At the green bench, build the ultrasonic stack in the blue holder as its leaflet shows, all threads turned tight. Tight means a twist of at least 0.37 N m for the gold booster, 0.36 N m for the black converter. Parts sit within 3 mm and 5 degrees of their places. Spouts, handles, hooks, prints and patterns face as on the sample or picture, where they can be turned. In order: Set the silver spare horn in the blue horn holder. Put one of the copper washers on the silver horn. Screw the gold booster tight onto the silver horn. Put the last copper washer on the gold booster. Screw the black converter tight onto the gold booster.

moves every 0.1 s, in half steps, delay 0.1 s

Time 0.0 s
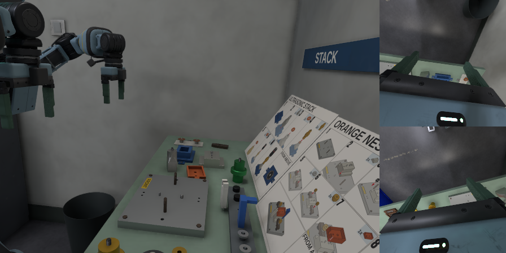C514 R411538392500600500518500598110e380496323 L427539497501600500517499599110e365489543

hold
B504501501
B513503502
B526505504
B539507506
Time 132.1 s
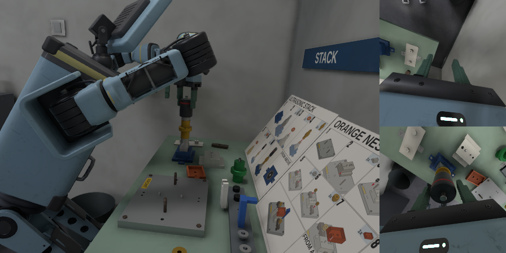C514 R499544500500600500577500436065e504494423 L472545582500600500496500600048e398498602

R500500500500390500500
R500500500500390500500
R500500500500392500500
R500500500500392500500
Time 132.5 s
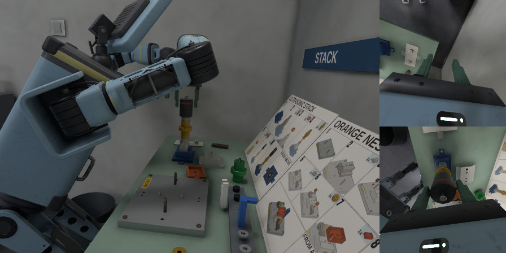C514 R499543500500600500599500514065e506500424 L472545582500600500496500600048e398498602

R499500501499390499500
R499500501499390499500e504516504
R500500500500390500500
R501500499500390500500
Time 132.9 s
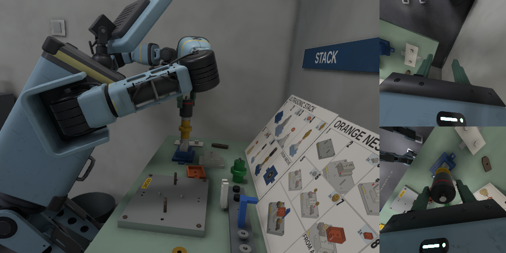C514 R499543500500600500556500583065e508505426 L472545582499600500496500600048e398498602

R500502500500390500500
R500500500500390500500
R500500500500392500500
R500500500499392499500e502510504
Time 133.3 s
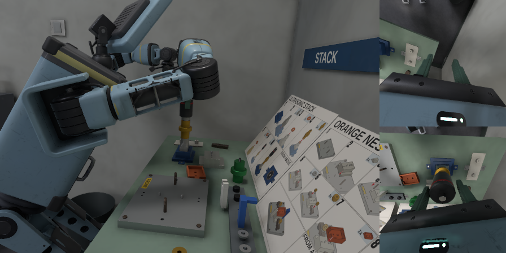C514 R499543500500600500475500597065e509510427 L472545582500600500496500600048e398499602

R500500500499390499500
R500500500499392499500e500500500
R500500500500400500500e498490496
R500500500500436500500
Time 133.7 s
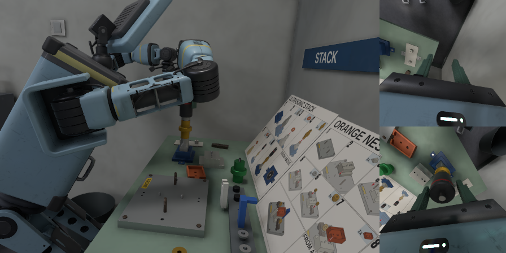C514 R499543500500600500412500548065e510511427 L472545582500600500496500600048e398498602

hold
R500500500500496500500
R500500500500500500485
hold
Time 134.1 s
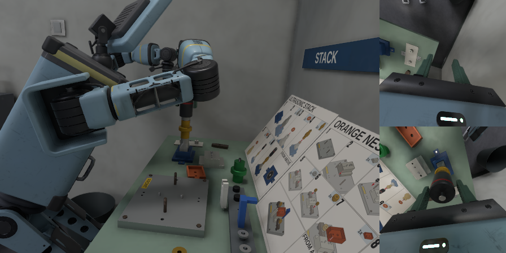C514 R499544500500600500405500530064e509511427 L472545582499600500496500600048e398498602

hold
hold
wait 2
R500500500500546500490e491466492
R500500500500592500500
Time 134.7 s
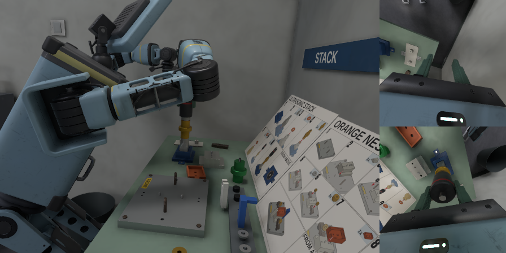C514 R499544500500600500405500530053e509511427 L472545582500600500496500600048e398498602

R500500500500608500500e491470492
R497500500500608500500
R499500501501608501500
R499502501501608501500e491476495
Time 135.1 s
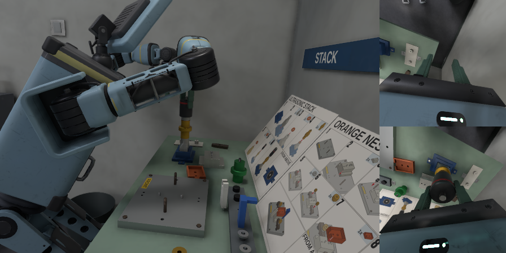C514 R499544500500600500452500588053e507503425 L472545582500600500496500600048e398498602

R499502501501608501500
R499502501501608501500
R499502501501608501500
R499502501501606501500
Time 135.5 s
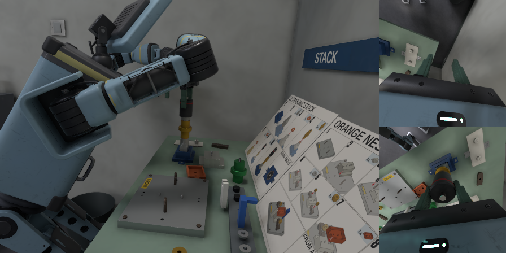C514 R499544500500600499541500591053e505498424 L472545582500600500496500600048e398498602

R499502501501606501500
R499502501503608500500
R499502501503608500500
R499502501503608500500
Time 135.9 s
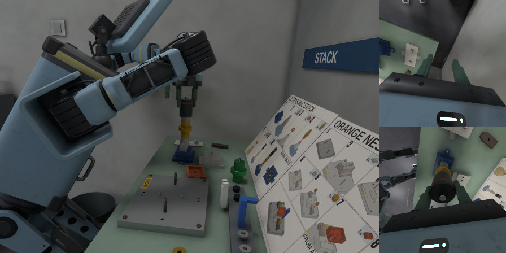C514 R499544500500600499591500542053e503494424 L472545582499600500496500600048e398498602

R500502503503608500500e484472496
R500502503503608500500
R500502503503610500500
R500502503501610499500e477468498
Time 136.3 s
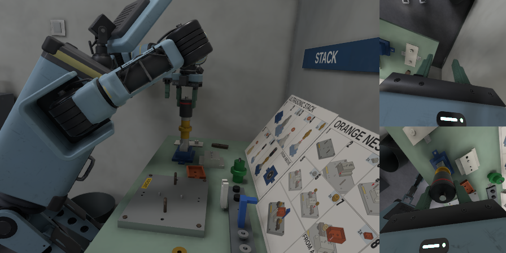C514 R499544500500600499588500452053e500488423 L472545582500600500496500600048e398498602

R500502503501608499500
R501502501501608499500
R501502501501608499500
R501502501501604499500e470468505
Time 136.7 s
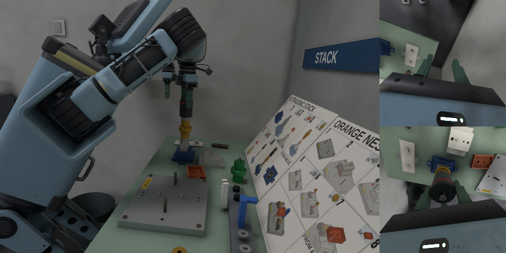C514 R499544500499600500523500403053e495482424 L471545582499600500496500600048e398498602

R500502500501578499500e480480503
R500502500500548497500e500500500
R500502500501532499500e513512498
R503502500500528500500e514516497
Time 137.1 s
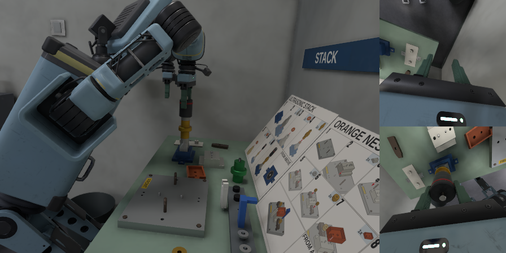C514 R499544500500600500472500404053e492478424 L471545582500600500496500600048e398499602

R501502501500528500500e514516497
R500502500500528500500e516516498
R500502500501526499500e516516498
R500502500500528500500e516518498
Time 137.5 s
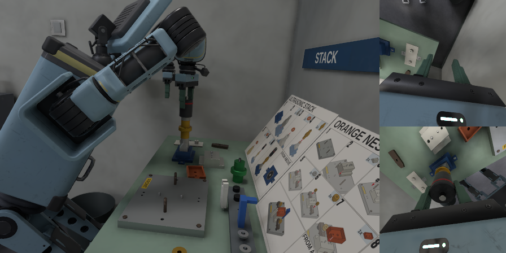C514 R499544500500600500452500412053e495481423 L472545582500600500496500600048e398498602

R501502501500528500500e514518500
R503502500500528500500e513518498
R501502499500530500500e513518498
R500500500500498500500e499498501
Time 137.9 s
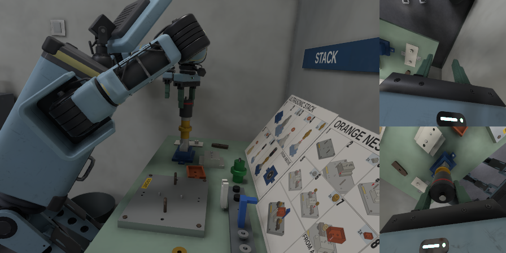C514 R499544500499600500435500424053e498485423 L472545582499600500496500600048e398498602

hold
hold
hold
hold
R500500500500504500500
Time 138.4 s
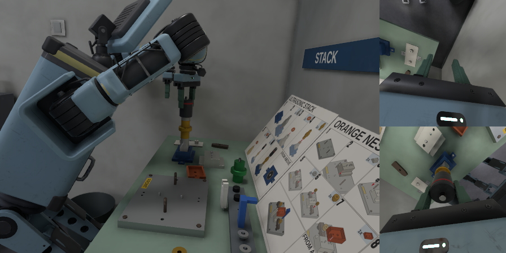C514 R499544500499600500437500423053e498485423 L472545582500600500496500600048e398498602

R499500501500512500500e506508500
R500500500500518500500
R500500500500520500500e506508500
R500500500500522500500
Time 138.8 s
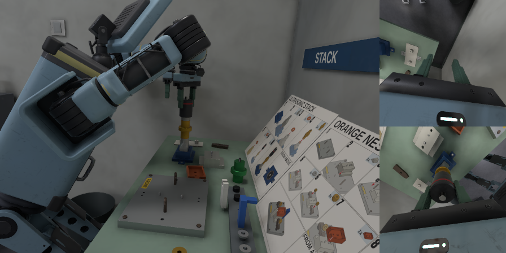C514 R499544500499600500431500428053e498486423 L472545582499600500496500600048e398498602

R500500500500520500500
R499500501500514500500
hold
hold
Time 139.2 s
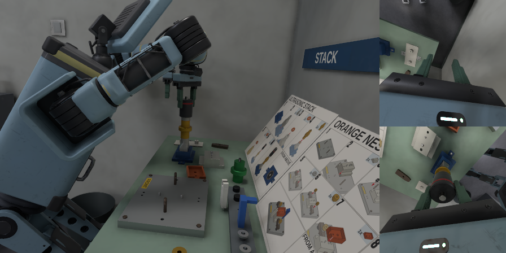C514 R499544500500600500425500434053e499486423 L472545582499600500496500600048e398498602

R500500500500506500515
hold
hold
hold
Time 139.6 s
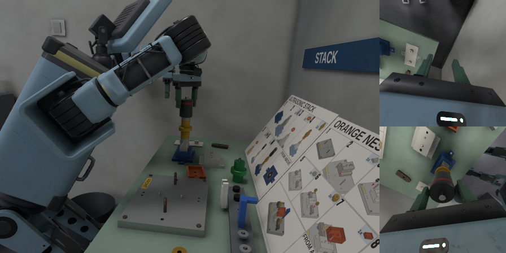C514 R499544500500600500423500436068e499486423 L472545582500600500496500600048e398498602

hold
hold
R499488501
R499472501
R500448500
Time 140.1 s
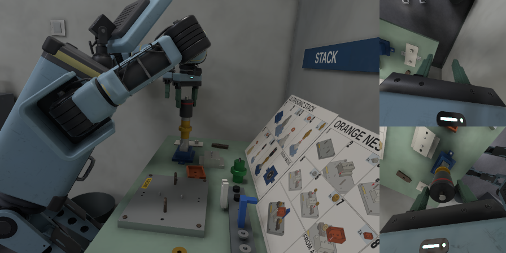C514 R499543500500600500423500436068e498486423 L472545582499600500496500600048e398498602

R501434493
R505440463
R509456426e514500433
R514476403e521512410
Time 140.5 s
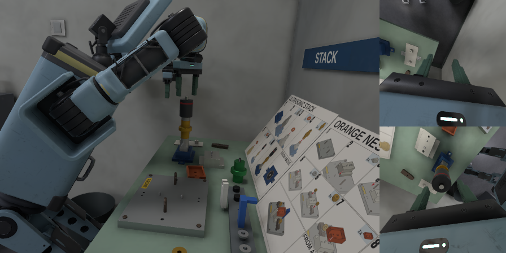C514 R499530497500600500423500436068e496481420 L471545583500600500496500600048e398498602

R515492396e514512403
R514500398499500499500
R511502403
R509502423
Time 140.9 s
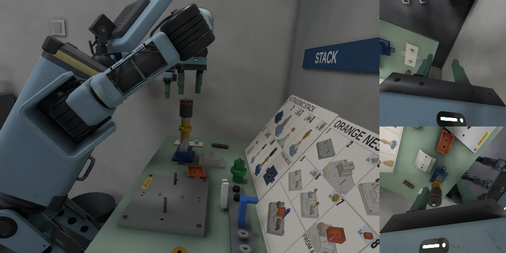C514 R502527478500600501423500436068e499484399 L472545582500600500496500600048e398498602

R508502445
R505500472
R500500492
hold
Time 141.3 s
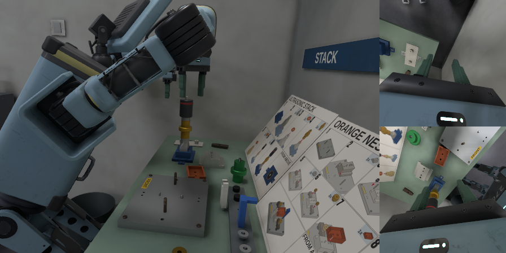C514 R504528462500600500423500436068e498487387 L472545582500600500496500600048e398498602

hold
hold
hold
hold
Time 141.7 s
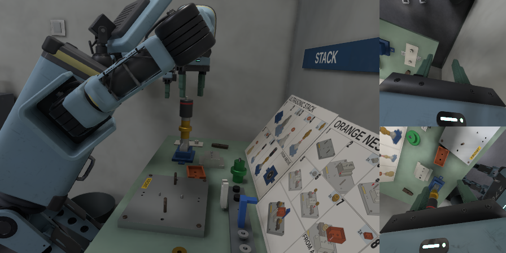C514 R504528462500600500423500436068e498487387 L472545582500600500496500600048e398498602

hold
hold
hold
hold
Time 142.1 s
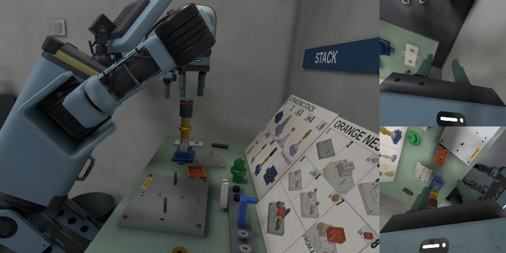C514 R504528462500600500423500436068e498487387 L472545582500600500496500600048e398498602

done
